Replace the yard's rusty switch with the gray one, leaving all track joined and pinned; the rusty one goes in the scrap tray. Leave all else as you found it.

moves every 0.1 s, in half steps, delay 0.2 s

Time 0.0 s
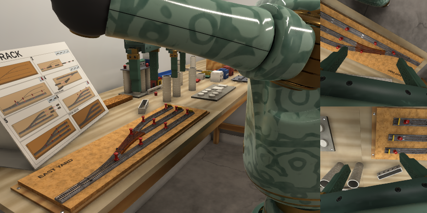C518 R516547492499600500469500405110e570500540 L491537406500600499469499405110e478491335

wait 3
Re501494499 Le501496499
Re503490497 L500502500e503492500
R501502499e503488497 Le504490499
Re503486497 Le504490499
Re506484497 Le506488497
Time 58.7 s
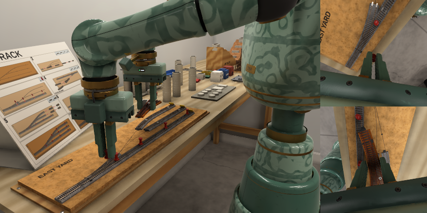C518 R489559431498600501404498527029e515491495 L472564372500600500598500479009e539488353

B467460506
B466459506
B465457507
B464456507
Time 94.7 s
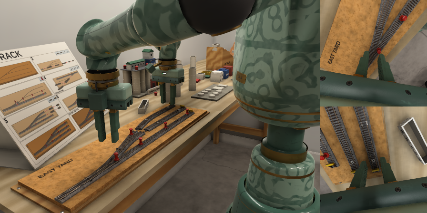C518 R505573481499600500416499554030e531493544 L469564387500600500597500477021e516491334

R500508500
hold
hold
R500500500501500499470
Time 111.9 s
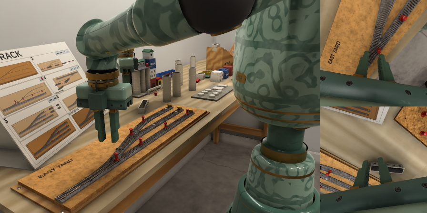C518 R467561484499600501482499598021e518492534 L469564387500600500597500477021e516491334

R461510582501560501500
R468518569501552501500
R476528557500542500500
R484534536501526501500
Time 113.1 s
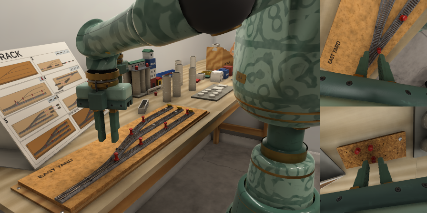C518 R454570513499600501554500584021e521495534 L469564387500600500597500477021e516491334

R501522499
R500518500
R500510500
R500504500500500500479
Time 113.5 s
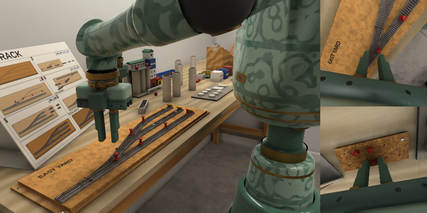C518 R454574513499600501554500584021e521497533 L469564387500600500597500477021e516491334

hold
hold
hold
R503496500
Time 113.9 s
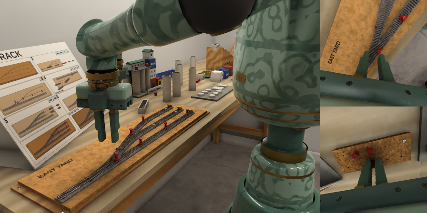C518 R454576513499600501554499584009e520498532 L469564387500600500597500477021e516491334

R503482500
R503462497500498500500
R506444489500494500500
R512434478500486500500
R525440456500474500500
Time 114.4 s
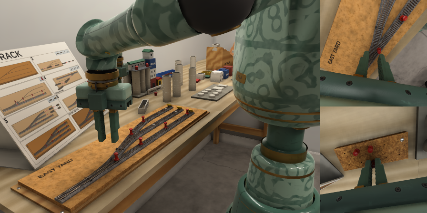C518 R454572513499600501554500584009e521496534 L469564387500600500597500477021e516491334

R536452435501460499500
R542470421500452497500
R545486416499448499500
R549494412499446499500
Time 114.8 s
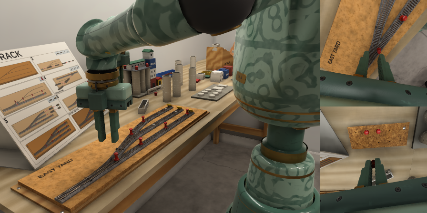C518 R460558501498600502532499595009e521490538 L469564387500600500597500477021e516491334

R551498410500444500500
R548498410500444500500
R548498410499444499500
R550500409499444499500
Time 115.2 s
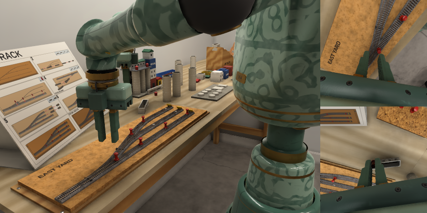C518 R469558484498600501495498600009e519490535 L469564387500600500597500477021e516491334

R550500409500446500500
R549500412500446500500
R546502414499448499500
R542508421499452499500
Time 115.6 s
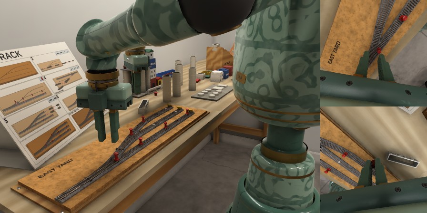C518 R480557463498600501454498589009e513492527 L469564387500600500597500477021e516491334

R539518430500456500500
R532528441500464500500
R525536456499474499500
R515538475499484499500
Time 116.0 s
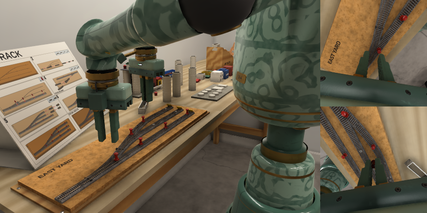C518 R489560446498600501424498565009e506493515 L469564387500600500597500477021e516491334

R506534489500492500500
R503520497
R503506500
hold
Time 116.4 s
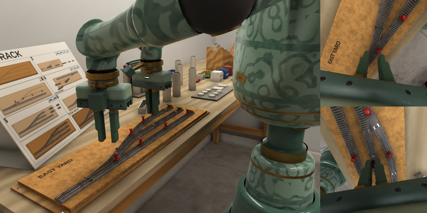C518 R492568439499600501416499554009e505498509 L469564387500600500597500477021e516491334

hold
hold
R500506500
R501512501
R501510501497500500500
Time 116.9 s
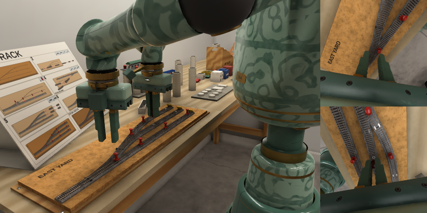C518 R492569439499600501416499554009e506498509 L469564387500600500597500477021e516491334

R500506500
R500506500500500500500
R503506500
R503506500
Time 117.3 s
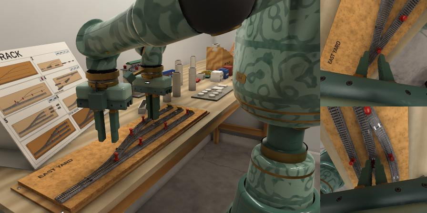C518 R492571439499600500416499554009e506500509 L469564387500600500597500477021e516491334

R500506500
hold
hold
R503506500
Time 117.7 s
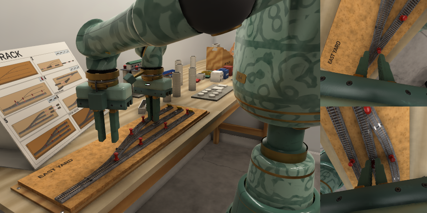C518 R493572439499600500416499554009e506500508 L469564387500600500597500477021e516491334

R503510500
R503514500
R503514500
R503516500
R503520500
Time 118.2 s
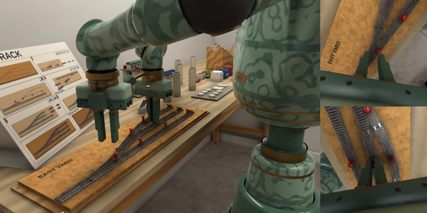C518 R493573439499600500416499554009e507501508 L469564387500600500597500477021e516491334

R503522500
R503522500
hold
hold
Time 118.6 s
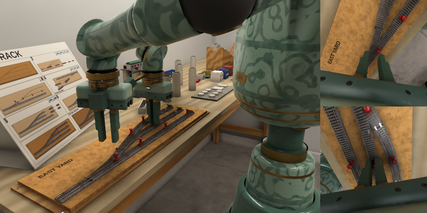C518 R493575439498600500416499554009e507502508 L469564387500600500597500477021e516491334

hold
R501510501
R503502500500500500511
R501500499
R500498500
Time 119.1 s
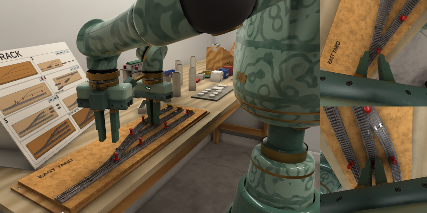C518 R493575439498600500416499554009e507502508 L469564387500600500597500477021e516491334

hold
R501494501
R500470503500502500500e498492507
R497446511500506500500
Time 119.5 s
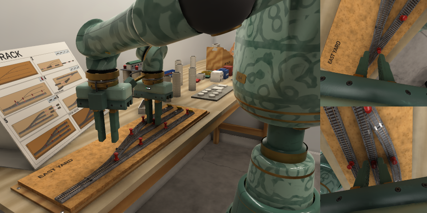C518 R493575439498600500416499554020e507502508 L469564387500600500597500477021e516491334

R487444539500520500500
R477452567500536500500
R472470588501546499500
R469486596500550497500
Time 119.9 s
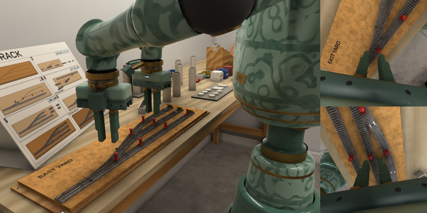C518 R491566443498600500420499560020e507498513 L469564387500600500597500477021e516491334

R463496599500552500500
R459498597500554500500
R452500595500556500500
R445500594501556501500
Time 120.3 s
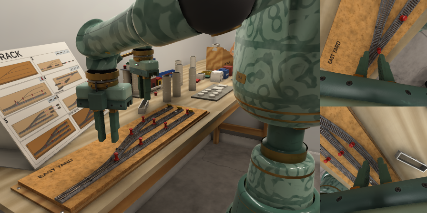C518 R484562464499600500448500585020e515494529 L469564387500600500597500477021e516491334

R438500589503556500500
R431498582500554500500
R426500576500554500500
R423502570501554501500
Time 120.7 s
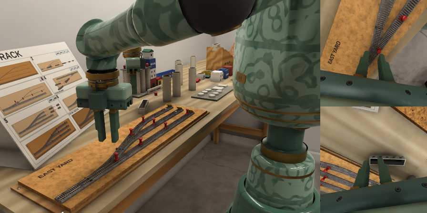C518 R472562485499600500488499599020e521492537 L469564387500600500597500477021e516491334

R422504563501552501500
R426508559501548501500
R437518549501540501500
R447526540501534501500
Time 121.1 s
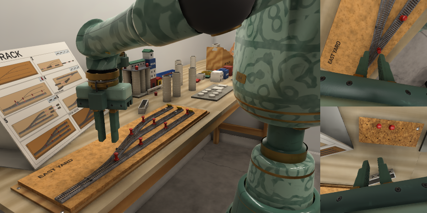C518 R456562501499600500530500596020e519492534 L469564387500600500597500477021e516491334

R465534524501522501500
R483536511501510501500
R496522501
R500506497
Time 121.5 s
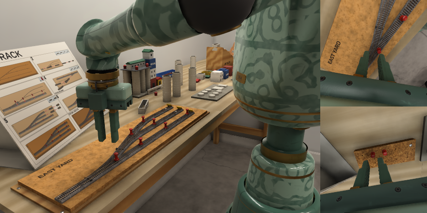C518 R444567511500600501553500585020e513495526 L469564387500600500597500477021e516491334

hold
hold
R500500500
R500502500
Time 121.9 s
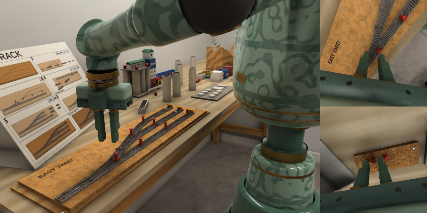C518 R444570511499600501554500584020e513496524 L469564387500600500597500477021e516491334

R501512499
R501522499
R501522499
R500518500
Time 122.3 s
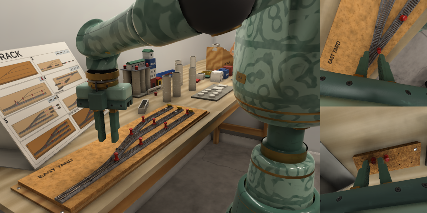C518 R444572511499600501554500584020e513497524 L469564387500600500597500477021e516491334

R500510500
R500502500500500500480
hold
hold
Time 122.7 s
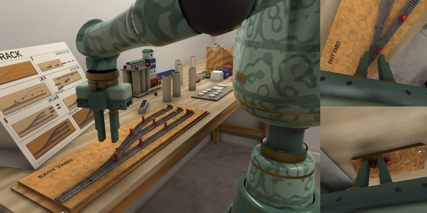C518 R443576511499600501554500584020e512499522 L469564387500600500597500477021e516491334

hold
R501496499
R501480499
R503458497500498500500
R515438492500490500500
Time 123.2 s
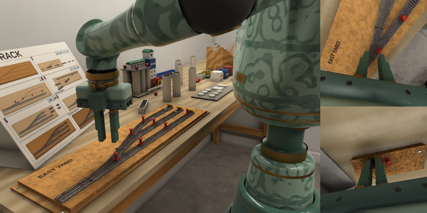C518 R443576511499600501554499584009e512498522 L469564387500600500597500477021e516491334

R533430483500478500500
R557440470500460500500
R577458460500444497500
R590476453500434497500
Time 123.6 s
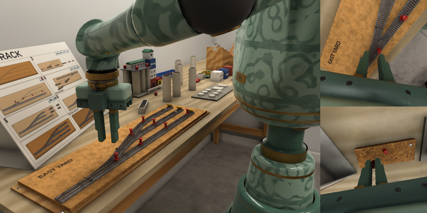C518 R447564509498600502547499588009e515493530 L469564387500600500597500477021e516491334

R596490448499428499500
R599498445499426499500
R597500446500426497500
R599502448500428497500
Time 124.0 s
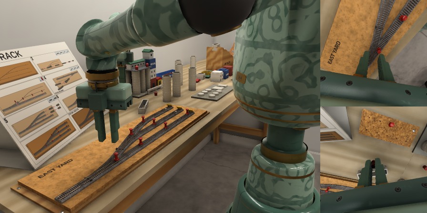C518 R465558498498600501501499600009e523488540 L469564387500600500597500477021e516491334

R599502448500428497500
R590508450500432497500
R581514456499438499500
R570526461499448499500
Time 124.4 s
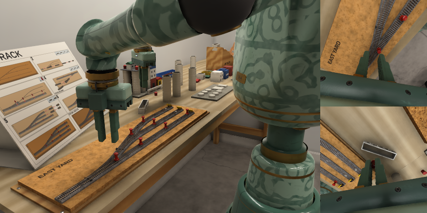C518 R488558485498600501443498582009e528487544 L469564387500600500597500477021e516491334

R557536470499460499500
R533540480500476500500
R515538492500488500500
R506524497
